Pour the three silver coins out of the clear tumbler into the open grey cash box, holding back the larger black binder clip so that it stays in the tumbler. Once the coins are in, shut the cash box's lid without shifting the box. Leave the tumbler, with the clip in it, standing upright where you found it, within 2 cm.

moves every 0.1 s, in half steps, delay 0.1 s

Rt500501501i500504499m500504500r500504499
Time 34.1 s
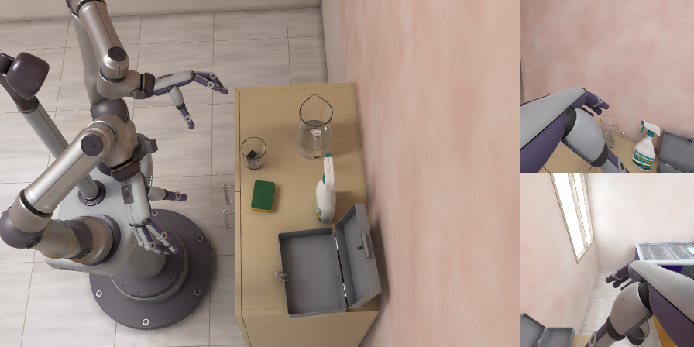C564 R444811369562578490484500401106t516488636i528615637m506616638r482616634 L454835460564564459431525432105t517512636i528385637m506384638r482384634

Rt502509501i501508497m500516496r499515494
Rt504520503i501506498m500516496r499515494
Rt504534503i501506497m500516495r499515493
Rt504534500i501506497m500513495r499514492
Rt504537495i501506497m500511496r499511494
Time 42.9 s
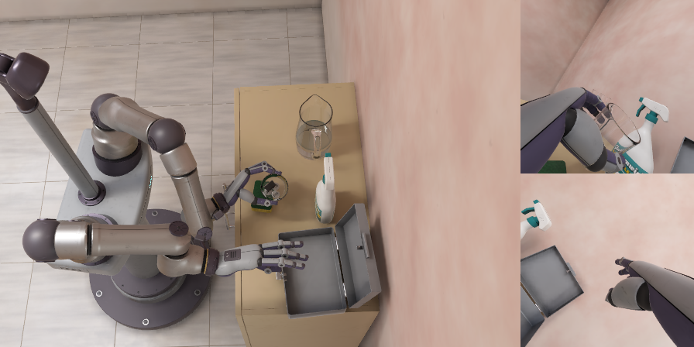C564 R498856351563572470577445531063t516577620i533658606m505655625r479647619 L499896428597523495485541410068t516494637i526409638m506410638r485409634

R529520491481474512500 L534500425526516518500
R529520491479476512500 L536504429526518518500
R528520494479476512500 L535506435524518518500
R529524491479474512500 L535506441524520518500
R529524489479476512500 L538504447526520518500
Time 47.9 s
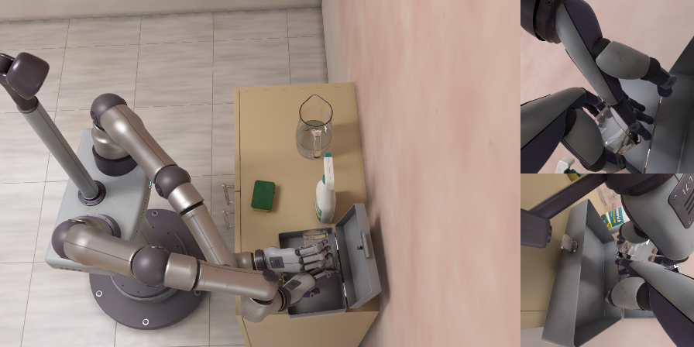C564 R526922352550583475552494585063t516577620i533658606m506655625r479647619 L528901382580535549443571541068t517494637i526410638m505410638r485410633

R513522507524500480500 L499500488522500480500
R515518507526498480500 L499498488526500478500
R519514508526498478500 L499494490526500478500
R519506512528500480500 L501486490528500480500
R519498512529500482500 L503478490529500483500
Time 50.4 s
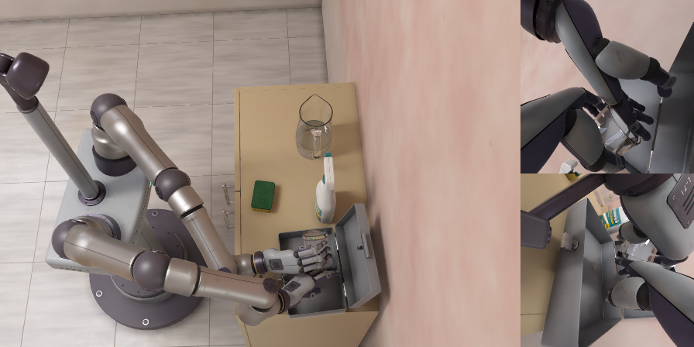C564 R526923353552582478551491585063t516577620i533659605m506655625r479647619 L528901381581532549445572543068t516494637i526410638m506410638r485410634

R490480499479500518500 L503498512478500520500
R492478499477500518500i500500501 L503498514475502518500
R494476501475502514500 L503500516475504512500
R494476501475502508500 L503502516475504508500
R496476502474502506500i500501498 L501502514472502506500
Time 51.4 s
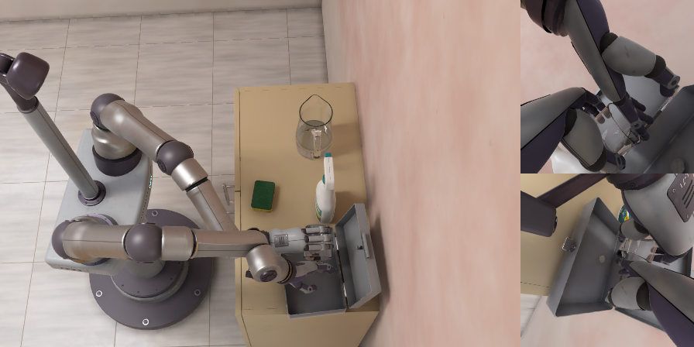C564 R523910352535573441551538577064t516577620i534661603m506655625r479647619 L528904388573566520432572511068t516494637i526410638m505410638r485409634

R503456510472496500500i500502497 L501492514466500503500
R505444512472494500500 L499480516466500501500
R507440511474494502500 L499476514466500501500
R507440509476494502500i500502497 L501480512466500503500
R506448503484492503500 L501482510468500503500t502478499i500510499m500507498r499503499
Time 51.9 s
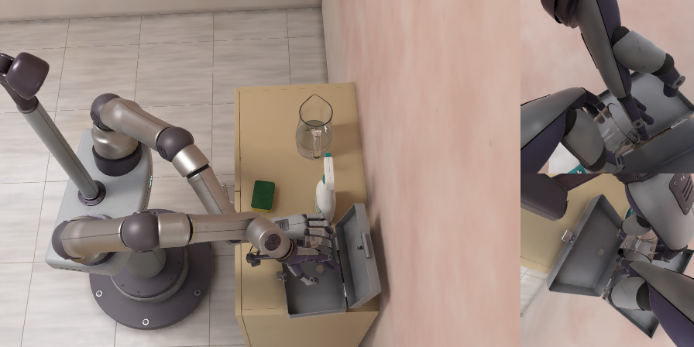C564 R524896354537556426547558567064t516577620i534661603m505655625r479647619 L529900391572570498430571487068t516494637i526410638m505410638r485409634

R505458494492490503500 L501484508474500502500
R506472477506488503500i500502497 L500490504484500501500
R507484465518488504500i500502497 L500496504490500501500
R509490461522486504500i500500501 L500496502492500501500
R509490461522486504500i500498502 L500494504492500501500
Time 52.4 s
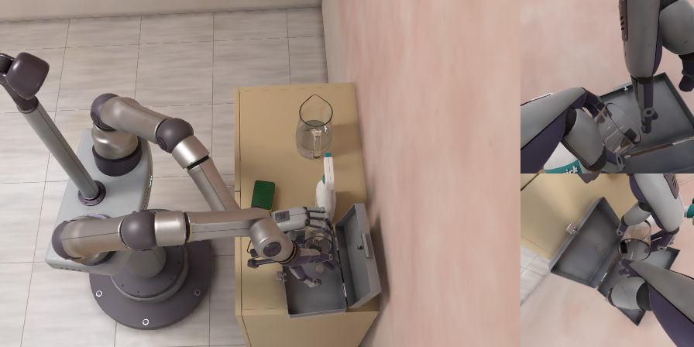C564 R526887349542559431538557572066t516577620i534663599m505655625r479647619 L529898392570569484429566475068t517494637i526410638m506410638r485410633

R509486461522486504500i500498503 L498492502490500501500
R511484467522486504500i500497504 L500492504488498501500
R512476475516486505500i500497504 L500490504486500499500
R509472485508488505500i500498502 L500492504486500499500
R503480494i500499501 L500494504492500501500
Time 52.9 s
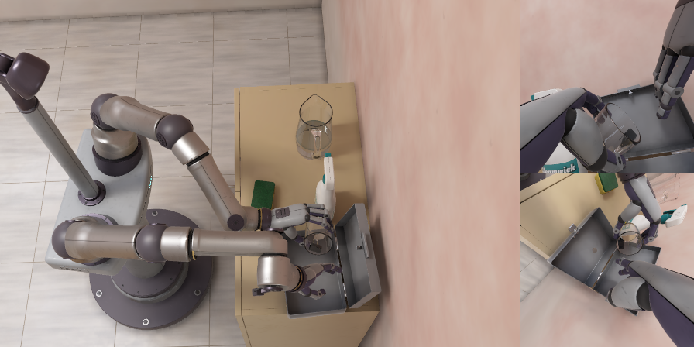C564 R529883341548572449525544586064t516577620i534659605m505655625r479647619 L529896392570567476429562467068t517494637i526410638m506410638r485410633

R502494496
hold
L498498498500500500500
hold
L500498500
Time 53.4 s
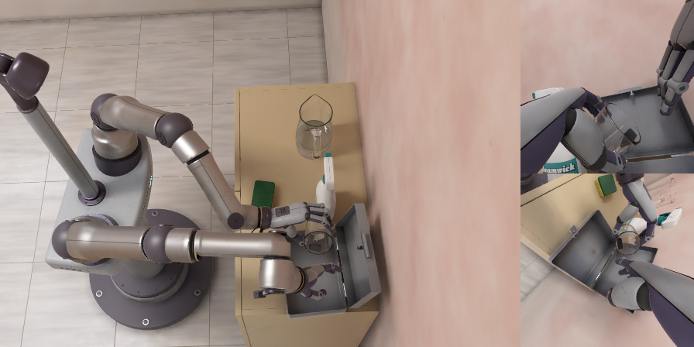C564 R529881341548572450524544587063t516577620i534659605m505655625r479647619 L529895392570567474429561465068t517494637i526410638m505410638r485410633

hold
hold
R498512502500504498500 L500502498506500499500
R495528506500508496500 L498506496514498499500
R489542513497512494500 L497510494524498500500t500478499i500510500r499503500
R487552517497514494500 L499514492530498499500i500510500r499503500
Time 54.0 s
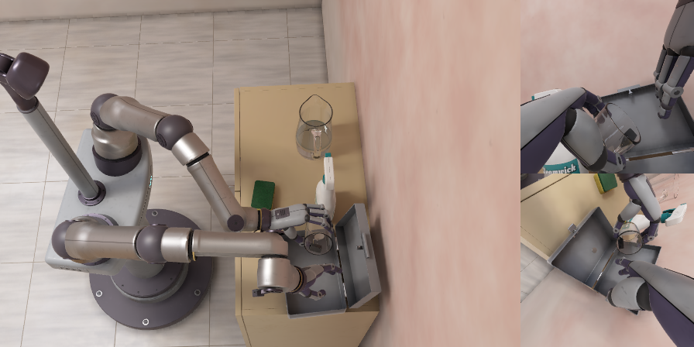C564 R529885341547571448529544585063t516577620i534659605m506655625r479647619 L529896392571568480430564469068t517494637i526410638m505410638r485410633

R486558523497516494500 L499516490534500499500i500510499r499503500
R486556525500518496500 L497518488536500499500i500510499r499503500
R486550529500518496500 L497516490532498497500i500510499r499503500
R488546527498516498500 L497516488530498497500i500510499r499502500
R490536527500512498500 L499512490526500500500i500510499r499502500
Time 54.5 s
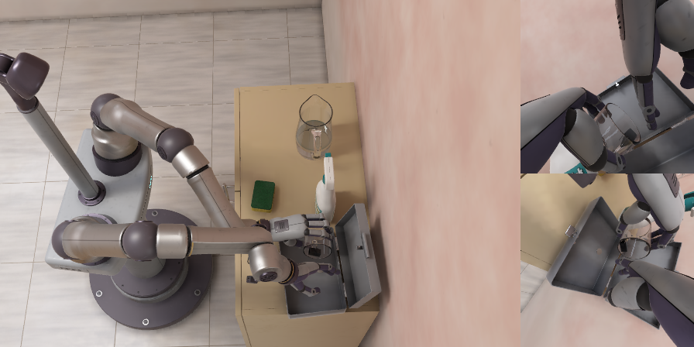C564 R525900348541568439544544578063t516577620i534659605m505655625r479647619 L528901390572570503431571490068t517494637i526410638m506410638r485410633

R492528521500512498500 L499512492522500500500i500510499r499502500
R494522519500510500500 L499510494518500498500i500510500r499503500
R495520516504508502500 L499508492518500498500i500510500r499503500
R493518511512510501500 L501498494522504500500i500510499r499503500
R490522503522512502500 L503494494526510502500i500510499r499502500
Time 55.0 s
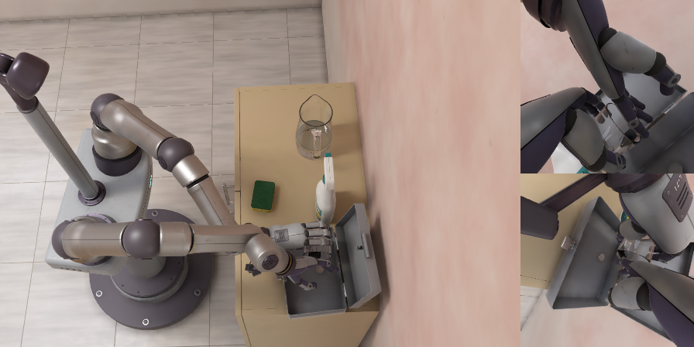C564 R523907353534569437552542574063t516577620i533658606m505655625r479647619 L528904389572567517431572505068t517494637i526410638m506410638r485410633

R490524503528510502500 L503488494530510501500i500510499r499502500
R492526503530510501500 L503490492532510501500i501510499r499503500
R492526505532510501500 L501490490532510499500i501510499r499503500
R493528507532510501500i500501500 L501492490534508499500i501510499r499503500
R495526506532508499500 L501492488532506499500i501510500r499502500
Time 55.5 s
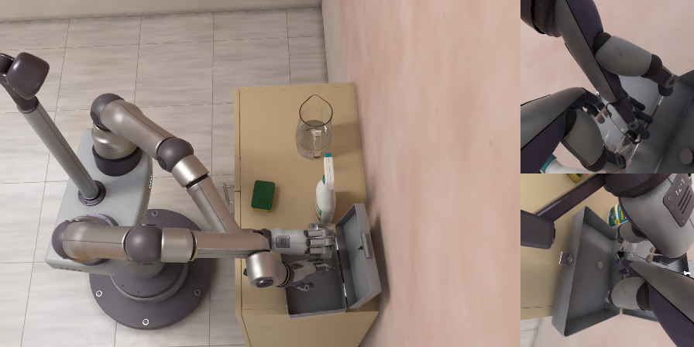C564 R520915355528585455559522578063t516577620i533658606m506655625r479647619 L529902387574561530433567532068t517494637i526410638m506410638r485410633

R497526508532506499500i500501499 L501492488532506499500i501510500r499502500
R497526510532504499500i500502498 L501494488534504497500i501510499r499503500
R499528510534504499500i500502497 L501496486534502495500i501510499r499503500
R503524508534502497500i500502497 L501496486534502495500i501510499r499503500
R503522512534500497500i500502497 L501496486534500497500i501510499r499502500
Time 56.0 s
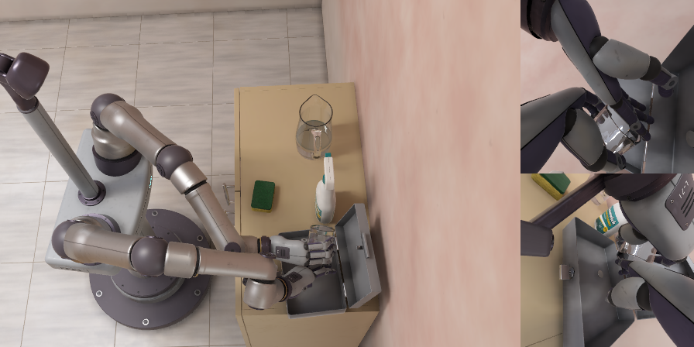C564 R519922358527594481563497578063t516577620i534659605m506655625r479647619 L530899384577547544436554554068t517494637i526410638m506410638r485410633

R503522514534500497500i500502497 L499498484534500497500i501510499r499503500
R505520514534500497500 L499498484534500495500i501510499r499503500
R507516513530500495500 L499498488528500494500i501510500r499503500
R507510513521502492500 L499498494521500492500i501510500r499503500
R509504509509504483500i500502498 L496498500509502483500i501510499r499503500
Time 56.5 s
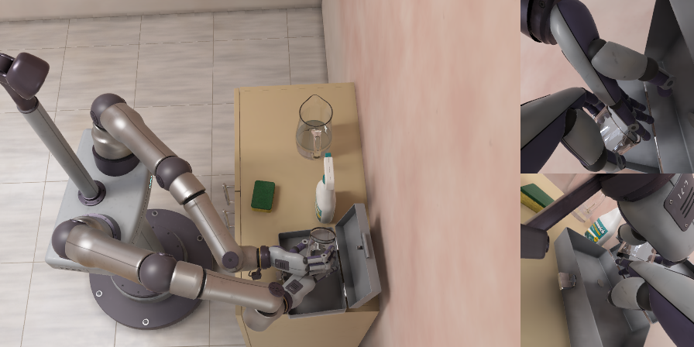C564 R521928362530595506563475574063t516577620i534659605m505655625r479647619 L530898382578530555437540567068t517494637i526409638m506410638r485410633

R512504503500504474500 L492500505498506474500i501511499r499503500
R516502501497504470500i500502497 L492500505493506470500i501510499r499503500
R520502500497504470500 L494500504495504470500i501510499r499503500
R522500502499502470500 L492498505499502470500i501510499r499503500
R524494504501500468500i500502497 L492494505499500470500i501510499r499503500
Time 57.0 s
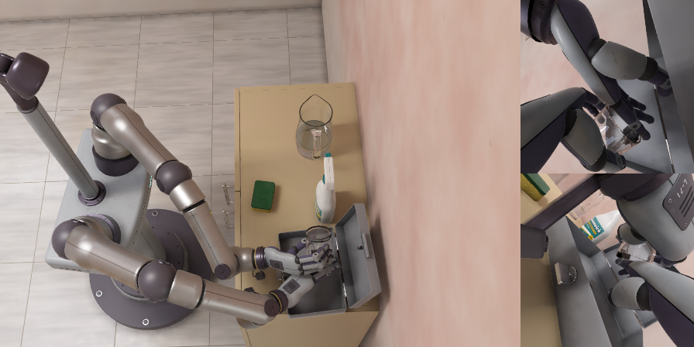C564 R526929363553585505557460571064t516577620i534660605m506655625r479647619 L529897382585508553452553570068t517494637i526410638m505410638r485410633

R524490504503500470500i500502497 L494492503502498472500i501510500r499503500
R520492504504498476500i500502497 L496492502502498478500i501510500r499503500
R512494501503498484500 L496494502503498484500i501510499r499503500
R504494500501498490500i500502497 L498496502i501510499r499503500
R494496497 L500498502502498496500i501510499r499503500
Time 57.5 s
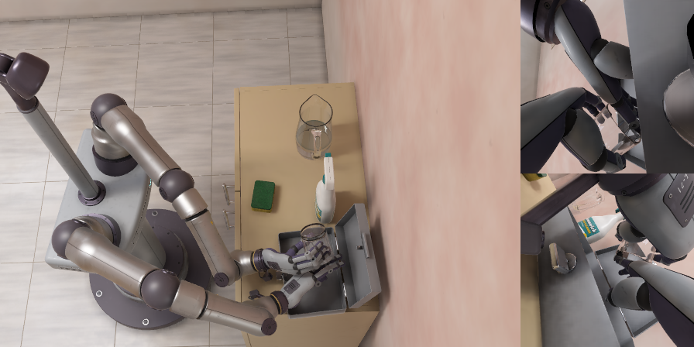C564 R532926364569572507547448571064t516577620i534660603m505655625r479647619 L527894383584490554463561570068t517494637i526410638m505410638r485410633

R487496493i500501498 Li501510499r499503500
Ri500500499 L500500500500500500500i501510499r499503500
Ri500499500 Li501510500r499503500
Ri500500501 Li501510500r499503500
Ri500498503 Li501510500r499503500
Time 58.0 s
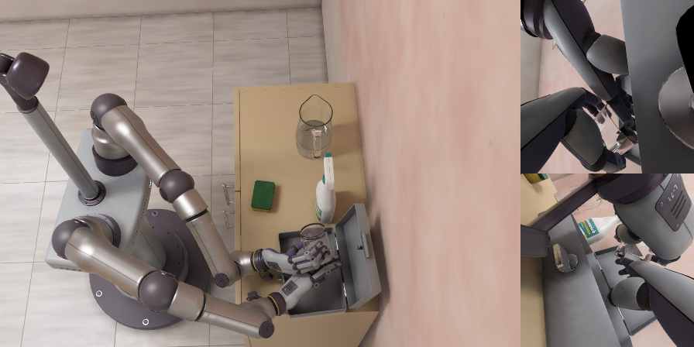C564 R531926363570571507546447571063t516577620i533658605m506655625r479647619 L527894383583489554463562570068t517494637i526410638m506410638r485410633

Ri500498503 Lt499478499i501510499r499503500
Li501510499r499503500
Ri500501499 Li501510499r499503500
Ri500502498 Li501510499r499503500
Ri500502498 Li501510499r499503500
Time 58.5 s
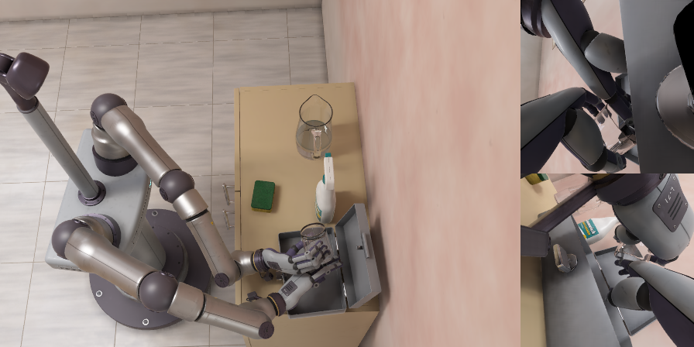C564 R531926363571570507546447571062t516577620i533657608m506655625r479647619 L527894384583489554463562570068t517494637i526410638m506410638r485410633

Li501510499r499503500
Ri500502497 Li501510500r499503500
Lt498478499i501510500r499503500
Ri500502497 Li501510500r499503500
Ri500502497 Li501510499r499503500
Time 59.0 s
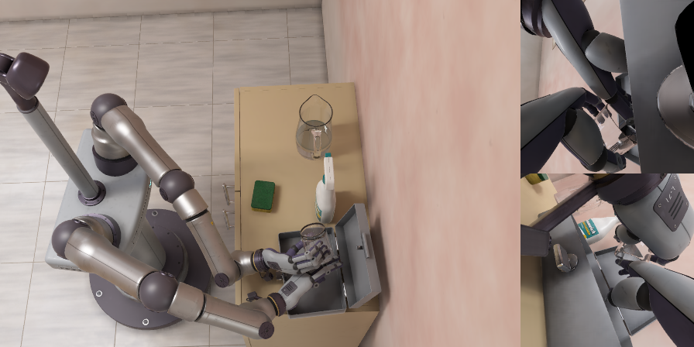C564 R531926363571571507546447571064t516577620i534660605m505655625r479647619 L527894384583488554463562570068t517494637i526410638m506410638r485410634

Ri500502497 Li501510499r499503500
R500498498498498500500i500502497 L500500500496500502500i501510499r499503500
R499492494488496503500i500502497 L498500500486498503500i501510499r499503500
R499486490478496506500 L496500502478496506500i501510499r499503500
R497484488471496509500i500502497 L496502504471494511500t500478499i501510500r499503500
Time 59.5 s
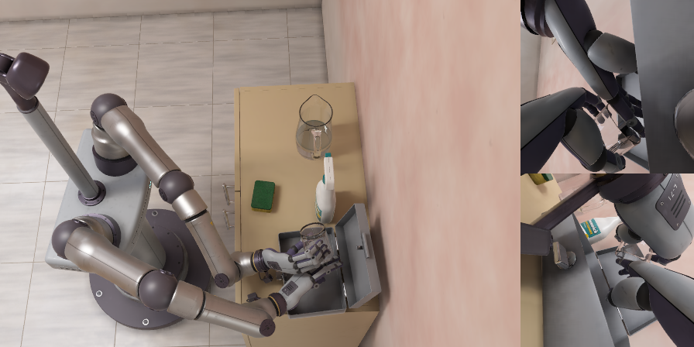C564 R531925362570572506545450574064t516577620i534660604m506655625r479647619 L527894384583492555462564567068t516494637i526410638m505410638r485410634

R495482488469494513500i500501498 L496502504467496513500i501510500r499503500
R493480487467496515500i500500499 L498504504467498513500i501510499r499503500
R493482487469498515500i500499501 L500504504469498515500i501510499r499503500
R491484487471498517500i500498502 L500504502471498517500i501510499r499503500
R491484487473498518500i500498503 L500502502473500518500i501510499r499503500
